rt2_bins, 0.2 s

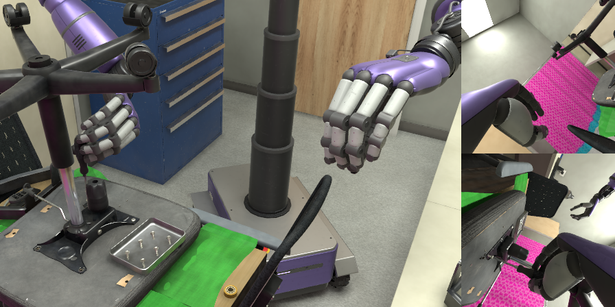R 434 -722 907, 58 -78 -22, 81 58 10, 26, tips 26 55 217, 36 106 219, 7 109 219, -22 104 213, -48 107 191. L 951 -256 1123, 31 -46 -83, -19 83 -53, 30, tips 26 -54 218, 37 -110 219, 7 -110 219, -22 -111 213, -48 -115 191. Camera 1647 -705 1605, -81 26 -52, 29 96 2

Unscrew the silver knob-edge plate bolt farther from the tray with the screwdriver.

0 127 127 128 129 129 156 237 128 128 128 128 128 128 128 128 128 128 128 128 128 128 128 128 128 128 128 128 128 210 128 128 128 128 128 128 128 128 128 128 128 128 128 128 128
